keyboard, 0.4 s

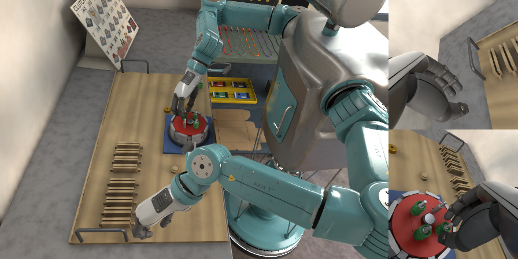R 16 597 659, -1 100 -2, -67 -2 -74, 21, tips 15 29 125, 24 65 125, 7 65 125. L -40 581 256, 0 100 0, 89 0 45, 21, tips 15 -29 125, 23 -64 126, 7 -65 126. Base. Camera 1552, 6 72 69, 100 -8 0

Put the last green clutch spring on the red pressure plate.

R> d8 r33 w35 q7 z10 thumb 0 -5 0 index 0 5 0 middle 0 5 0
